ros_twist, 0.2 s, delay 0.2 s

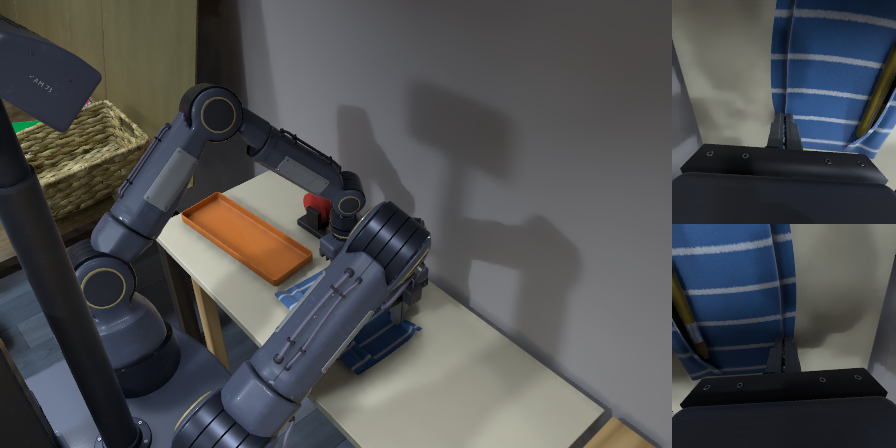R 534 -53 13, 0 0 -100, 100 -1 0, 2. L 534 108 13, 0 0 -100, -100 0 0, 2. Base. Camera -105 -652 1011, 48 59 -65, 77 -64 -2

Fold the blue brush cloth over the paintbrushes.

right_twist: {linear: {x: 0.000, y: 0.000, z: 0.000}, angular: {x: 0.00, y: 0.00, z: 0.00}}
right_gripper: {position: 0.004}
left_twist: {linear: {x: 0.000, y: 0.000, z: 0.000}, angular: {x: 0.00, y: 0.00, z: 0.00}}
left_gripper: {position: 0.004}
cmd_vel: {linear: {x: 0.000, y: 0.000}, angular: {z: 0.00}}
